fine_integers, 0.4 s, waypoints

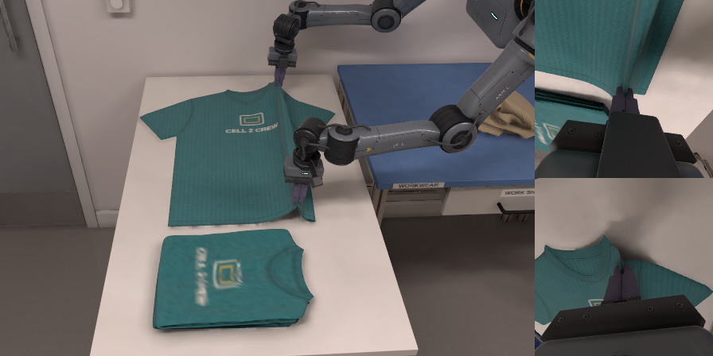R 592 -344 867, 10 -1 -99, -99 1 -10, 5. L 595 274 869, 10 0 -99, -99 1 -10, 5. Base. Camera 772 1340 1845, -7 -76 -64, -100 7 2
59180,-34417,86730,-21658,21776,-1175,490,59514,27422,86916,-21591,21749,-1066,475,0,0,0

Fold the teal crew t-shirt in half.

60317,-34451,91141,-21339,21451,-1793,411,60560,27573,91223,-21294,21431,-1694,326,-16,22,3
